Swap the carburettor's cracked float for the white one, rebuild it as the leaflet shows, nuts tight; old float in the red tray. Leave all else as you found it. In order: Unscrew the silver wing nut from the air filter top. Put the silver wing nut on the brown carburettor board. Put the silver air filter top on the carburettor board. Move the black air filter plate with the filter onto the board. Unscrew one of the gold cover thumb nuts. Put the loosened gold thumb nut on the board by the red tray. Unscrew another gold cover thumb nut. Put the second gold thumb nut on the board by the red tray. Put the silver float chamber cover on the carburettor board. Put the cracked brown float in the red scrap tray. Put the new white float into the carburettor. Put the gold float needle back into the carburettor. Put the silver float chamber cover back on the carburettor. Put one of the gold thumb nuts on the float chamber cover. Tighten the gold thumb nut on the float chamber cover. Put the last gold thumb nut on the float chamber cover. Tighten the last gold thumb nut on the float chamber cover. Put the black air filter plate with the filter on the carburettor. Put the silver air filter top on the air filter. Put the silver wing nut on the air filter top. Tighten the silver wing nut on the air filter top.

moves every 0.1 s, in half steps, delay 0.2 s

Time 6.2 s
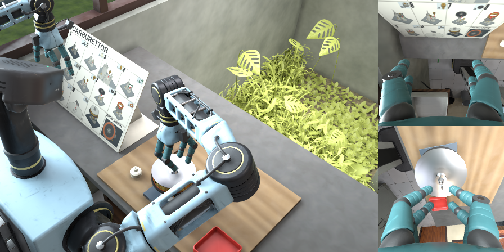C543 R498715441521596484562499579029t519477631i519523631m481523631r481477631e522654382 L399694520500600500572500431112t519566631i519434631m481434631r481566631e337659480

R502526498493450485500
R483520505
R463510508500492498500
R452502492
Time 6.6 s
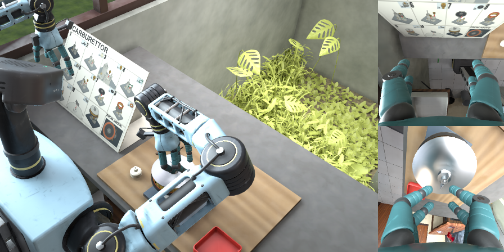C543 R499719441537592489529500596029t519477631i519523631m481523631r481477631e521654385 L399694520500600500572500431112t519566631i519434631m481434631r481566631e337659480

R455498471e491490506
R475498449
R502498441
R530498448i500496499
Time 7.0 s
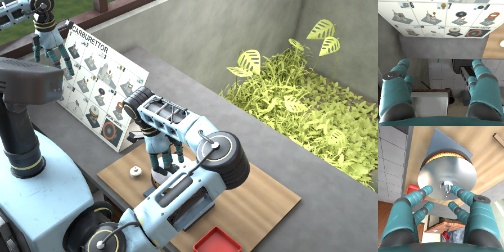C543 R492719439538592489527500596032t519477631i519526631m481523631r481477631e519653386 L399694521500600499572500431112t519566631i519434631m481434631r481566631e337659480

R549500467
R555500499i500495499
R549500526
R526498546
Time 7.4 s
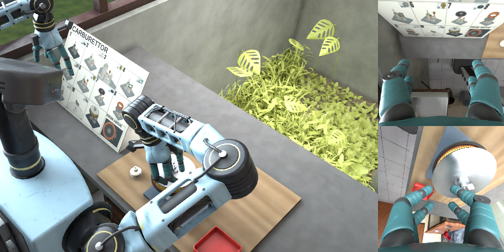C543 R497719432537592490527500596029t519477631i519523631m481523631r481477631e524654379 L399694520500600500572500431112t519566631i519434631m481434631r481566631e337659480

R501500553i500503501
R473500545e472496547
R454500528i500507502
R445500499i500507502
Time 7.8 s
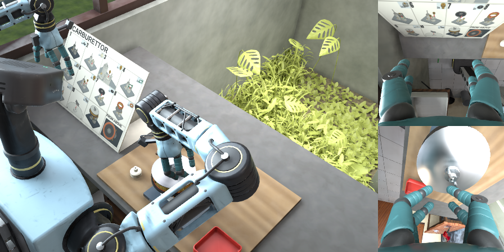C543 R500719440537592489528501596024t519477631i519518630m481523631r481477631e521655384 L399694520500600500572500431112t519566631i519434631m481434631r481566631e337659480

R449498472i500505501
R469498450
R496498440
R526500447i500497499
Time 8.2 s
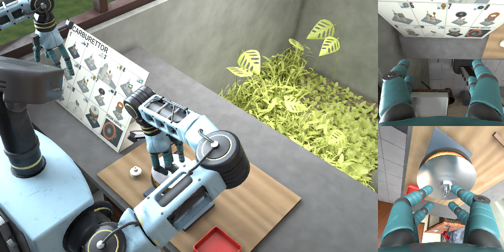C543 R492719440538592489527500596034t519477631i519527632m481523631r481477631e519653386 L399694521500600500572500431112t519566631i519434631m481434631r481566631e337659480

R547498464i500495499
R556498493i500494499
R552498520i500495499
R530500544
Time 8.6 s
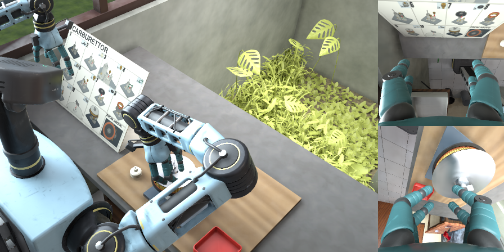C543 R496719432537592490527500596032t519477631i519525631m481523631r481477631e524654379 L398694520500600500572500431112t519566631i519434631m481434631r481566631e337659480

R505500554
R476500549i500502501e470496548
R457500532i500504502
R446500503i500506502
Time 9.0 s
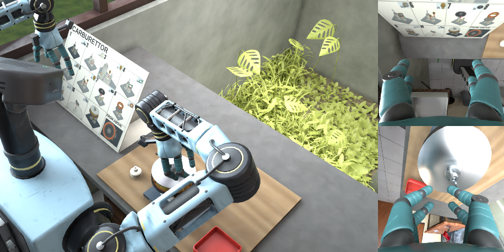C543 R501719439537592489528501596024t519477631i519518629m481523631r481477631e522655384 L399694520500600500572500431112t519566631i519434631m481434631r481566631e337659480

R447498476
R466498453i500502500
R492498441
R521500446
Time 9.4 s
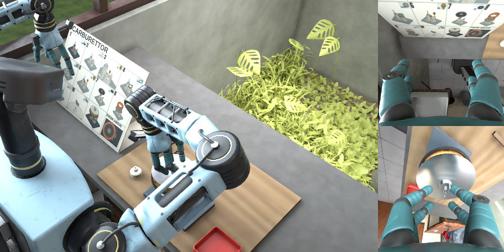C543 R492719439538592489527500596033t519477631i519527632m481523631r481477631e519653386 L398694521500600500572500431112t519566631i519434631m481434631r481566631e337659480

R544500460i500496499
R555500489i500494499
R553498515i500495499
R531498537
